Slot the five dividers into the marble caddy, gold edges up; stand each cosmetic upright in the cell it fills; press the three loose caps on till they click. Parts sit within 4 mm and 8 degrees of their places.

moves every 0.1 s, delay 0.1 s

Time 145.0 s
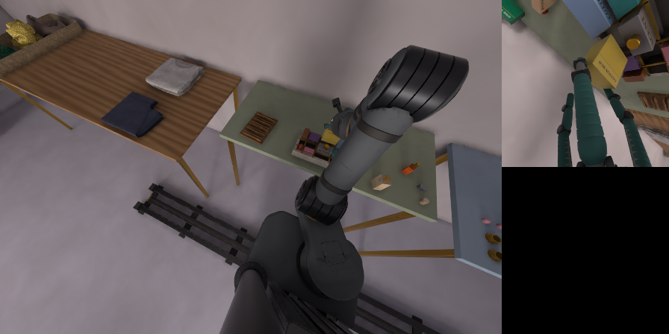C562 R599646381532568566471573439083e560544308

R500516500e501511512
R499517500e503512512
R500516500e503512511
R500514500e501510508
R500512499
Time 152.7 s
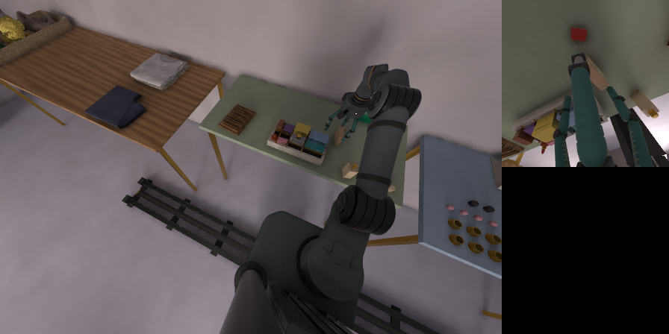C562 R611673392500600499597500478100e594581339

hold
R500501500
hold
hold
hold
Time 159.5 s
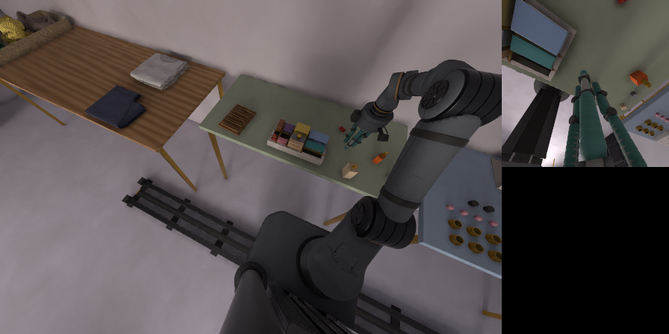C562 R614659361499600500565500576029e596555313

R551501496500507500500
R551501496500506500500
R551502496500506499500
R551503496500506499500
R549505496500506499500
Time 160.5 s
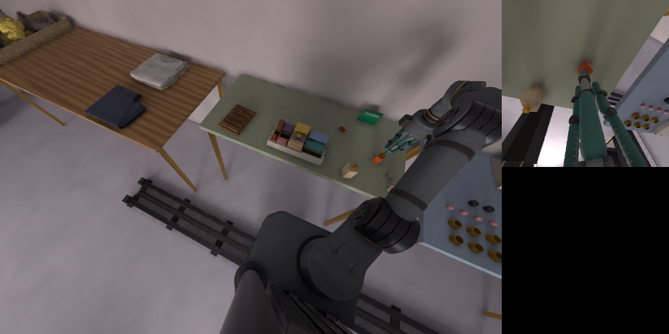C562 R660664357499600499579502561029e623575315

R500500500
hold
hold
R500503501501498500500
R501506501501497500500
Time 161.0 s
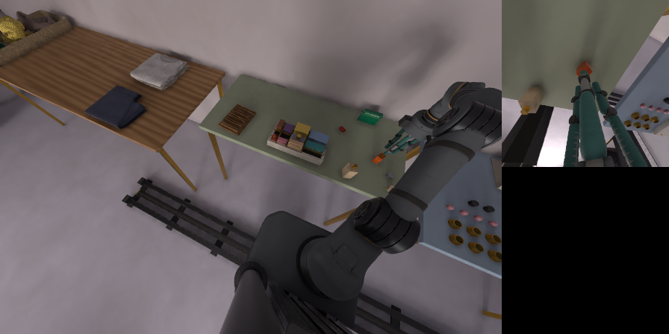C562 R660664357499600499579501561029e623575315

R501510500
R500513500
R499514500
R500512500
R500508500
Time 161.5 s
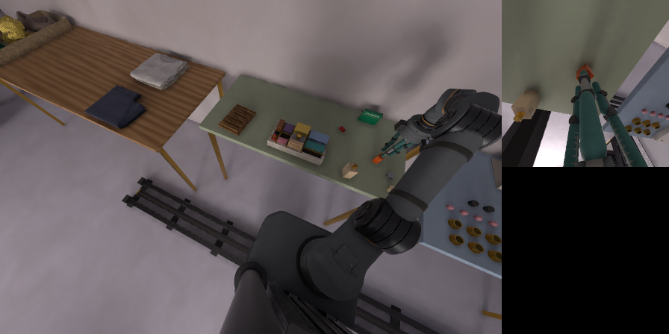C562 R661671357499600500578501563029e624577315

R500505500500500500480
hold
R500501501
hold
hold
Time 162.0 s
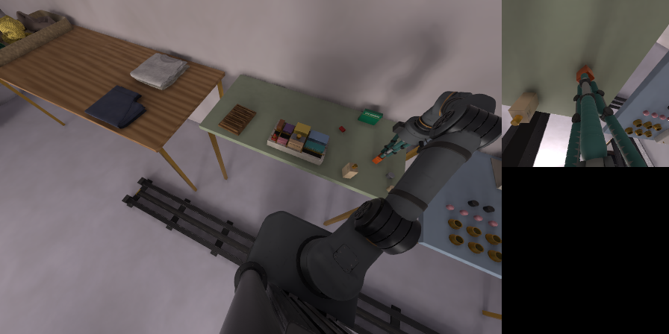C562 R661672358499600500578501563015e625578315

R499491500
R496480501
R485471504500498500500
R471469508500497500500
R460473511500496500500
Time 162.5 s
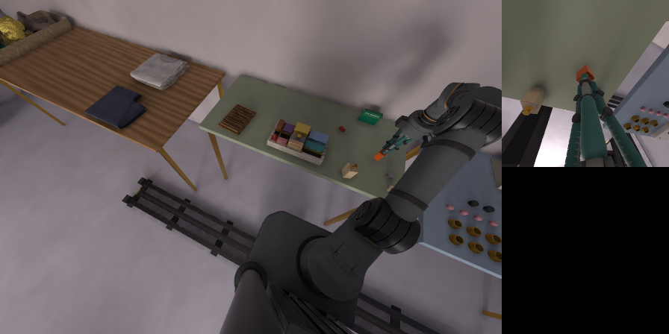C562 R656663359499600501577500564015e622574315

R454479513499495500500
R451484514499495500500
R450488514499495501500
R450490514500495501500
R450490514500495501500
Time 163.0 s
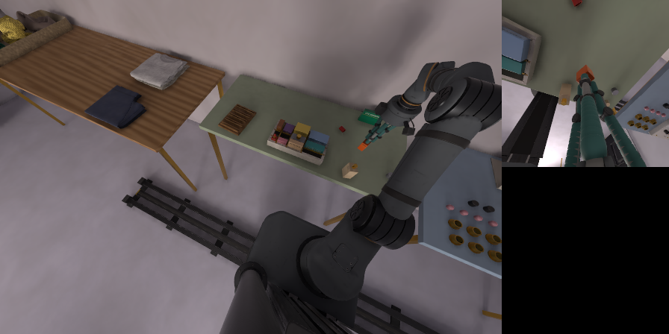C562 R631653366500600500571500571015e606562316

R450490514500495501500e475493504
R450491514499495500500
R450491514500495500500
R449491514500495501500
R449490514500495501500
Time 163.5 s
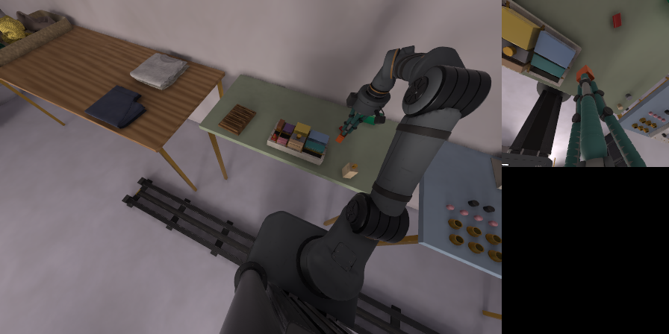C562 R603648374500600500564500577015e591557318

R450491514500495500500
R450491514500495500500
R449491515500495500500
R450491514500495500500
R450491514500495501500
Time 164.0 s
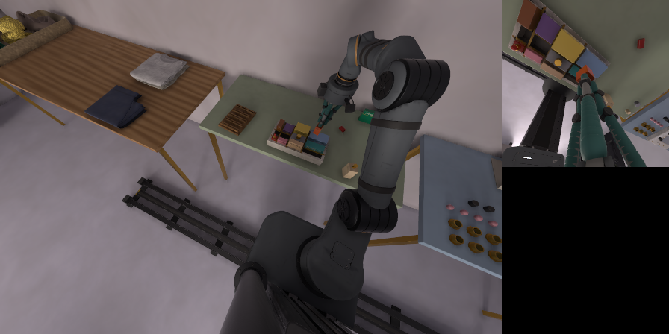C562 R576643381500600500556500583015e576556323

R450492514500495501500
R450494515500494500500
R450497515500495500500
R450502514500495500500
R455513513501495500500
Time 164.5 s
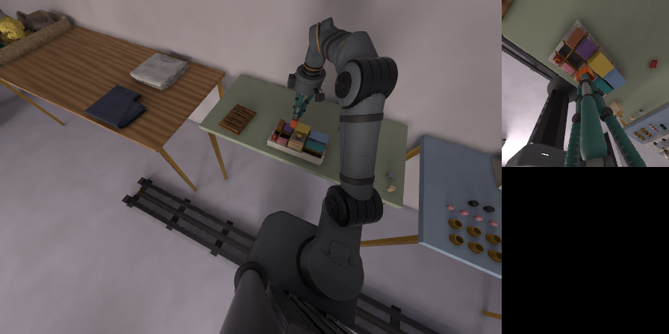C562 R548640389500600499548501588015e559559331

R461522511501496500500
R476525507
R490523503501499501500
R498514501
R501504500500500501500
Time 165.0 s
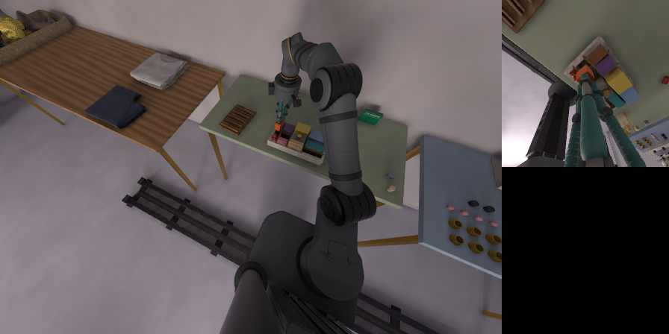C563 R534651393500600500543500590015e548566336

hold
R500500500
hold
R501503500
R501506500500499501500
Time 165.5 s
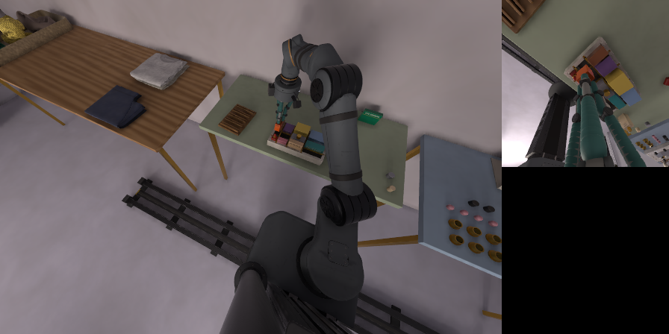C562 R534652393500600500543500590015e548567337

R500512500
R500516500
R499518500
R500517500
R500514500
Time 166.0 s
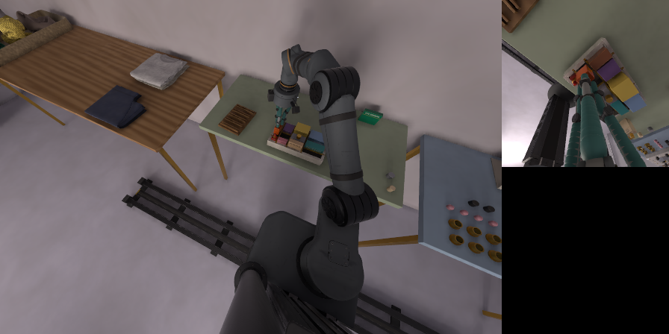C562 R534660393499600499542501591015e549569338

R501511500
R500512500
R499514500
R500515500
R500514500
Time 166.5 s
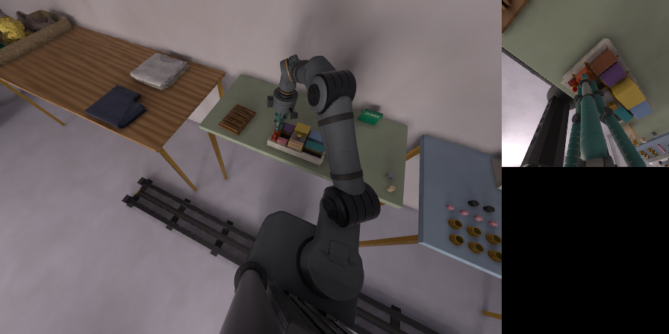C562 R534667393499600499542501591015e549572340

R500508500
hold
hold
R500500499500500500510
R500500500500500500508
hold
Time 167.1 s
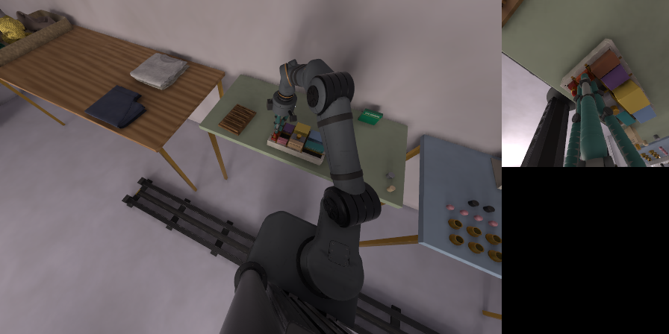C562 R534670393499600500542501591015e549574340

hold
hold
hold
R501490499
R502480499500501500508
R509474494500502500500
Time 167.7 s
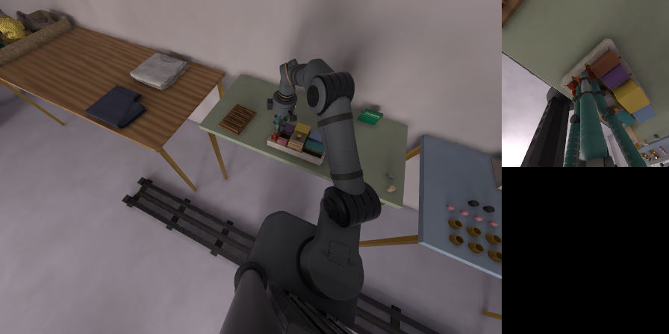C563 R534669393499600500542501591023e549573340

R518475487500505500500e516483485
R531481480500508500500
R540489474499510500500
R543494471499512500500
R543497471499512500500
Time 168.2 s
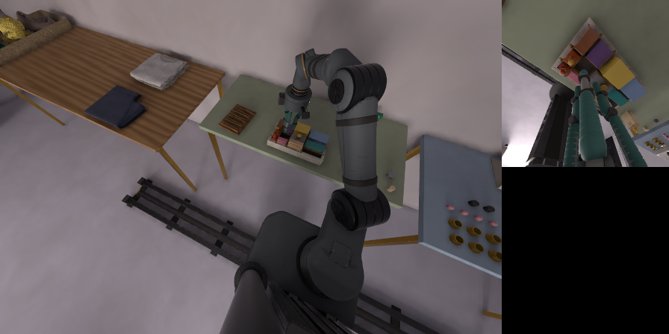C562 R546658385499600500552500585031e559563331

R544499472499511500500
R544499472499511500500
R543500471499512499500
R543500471499512499500
R543500471499511500500
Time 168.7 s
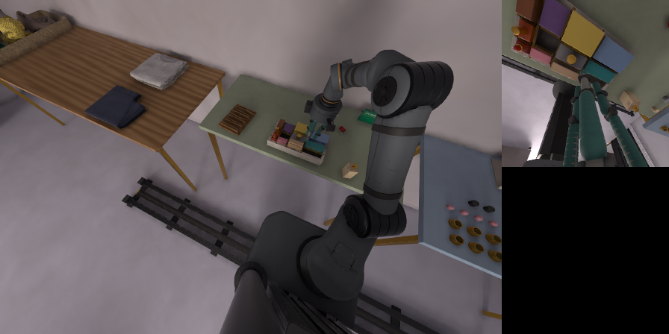C562 R570657369499600501570500571031e574554317

R544500471499511500500
R544500472499512500500
R543500472499512500500
R543501471499512499500
R543502471499511499500
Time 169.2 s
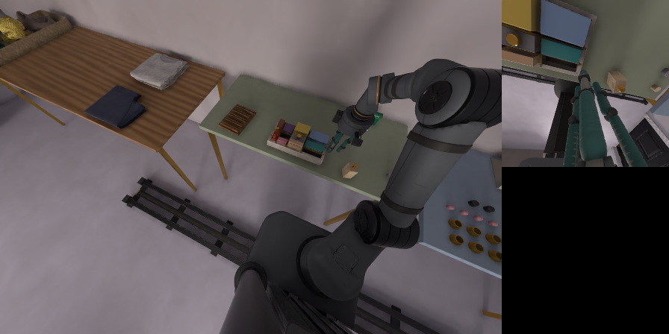C562 R594657354499600500584501554031e588549305

R542504473500511500500
R539506475500510500500
R529509481499507499500
R518511488499505499500
R507508495
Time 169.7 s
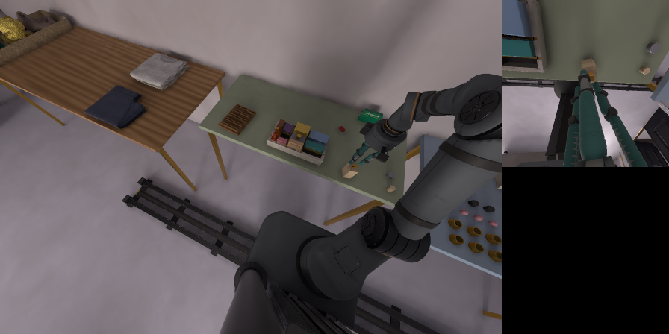C562 R615660340499600500593501538031e599549297

R502502499
hold
R500500500500500500500
hold
hold
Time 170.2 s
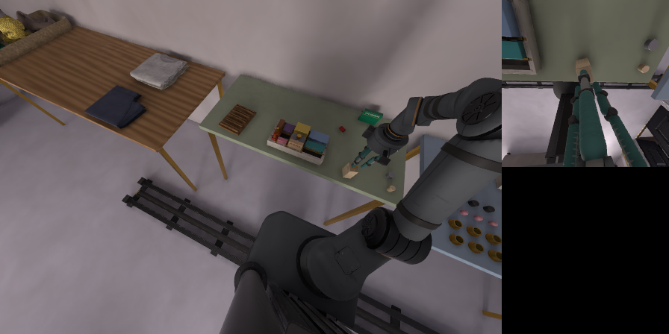C562 R617661339500600500594500535031e600549297

R500502500
R500506500500499500500
R500509501
R500509501
R500509500
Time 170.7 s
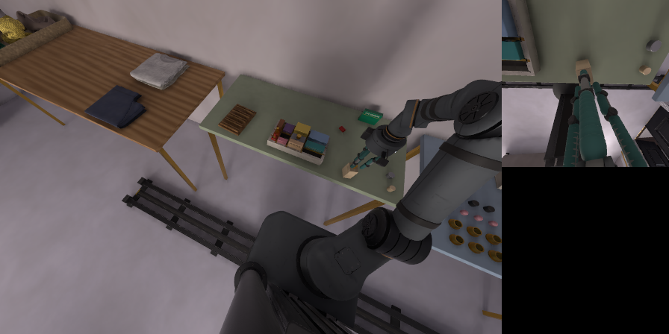C562 R617664339500600499593501536031e601550298

R500509499
R500507500
R500503501500500500479
R500501500
R500501500
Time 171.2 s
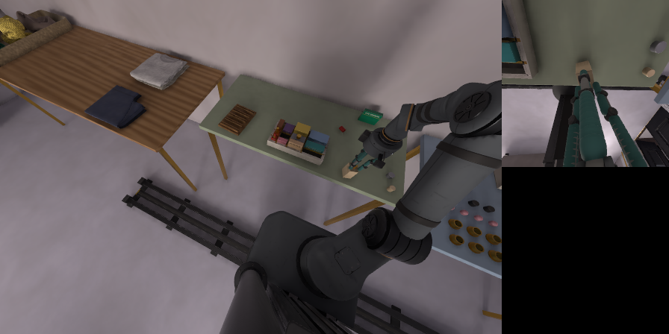C562 R617668339500600499593501536031e602552300

hold
R500501500
hold
hold
hold
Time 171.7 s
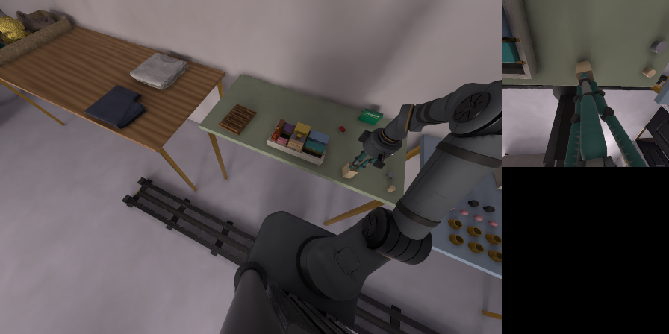C562 R617668339500600499593501536018e602552301

hold
R499489501500501500500
R496478503500503500500
R485470509500510500500
R474467516500518500500
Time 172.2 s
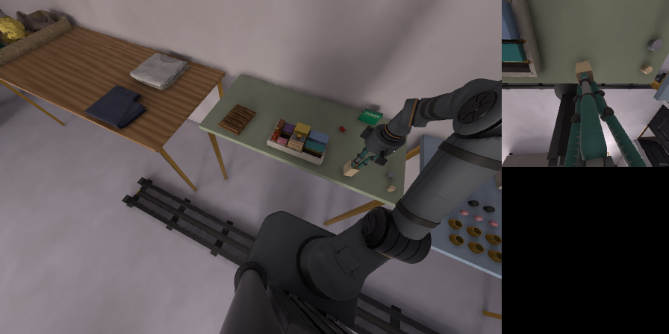C562 R616662340499600500595501532017e600550299

R466469524500524500500
R461474527499528500500
R458479529499530500500
R457482530500531500500e478501515
R457484529501531500500
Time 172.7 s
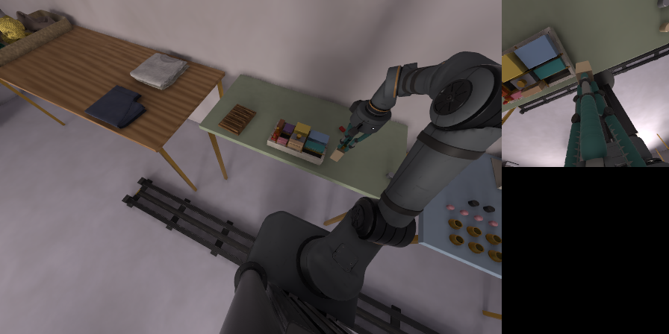C563 R596647353499600499599500483017e588546301

R457484528501531500500
R457484529500532500500
R456485530500532500500
R456486530501532500500
R457487530501532500500
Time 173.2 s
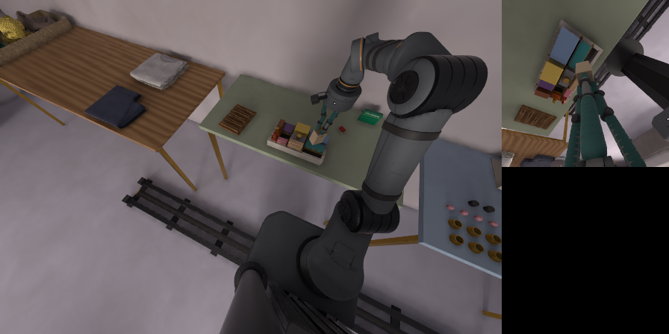C563 R572639369500600499572499430017e574548312

R457490529501532500500
R456495530501532500500
R458506529501530500500
R463516525501526500500
R477522516501517500500
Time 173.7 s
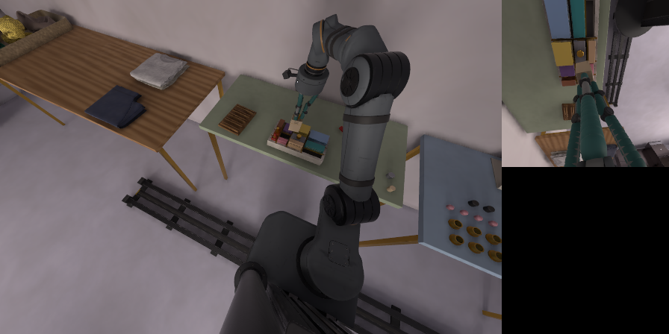C562 R549638385499600499521499402017e559555326

R490523508501508500500
R498514502
R501504500
hold
hold
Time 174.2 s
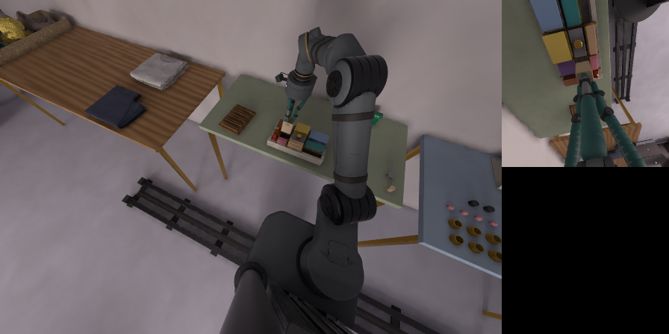C562 R544645388500600500510500400017e554559331

R500503500500499500500
R500507500500498499500
R500513499500498499500
R500518500
R500521500
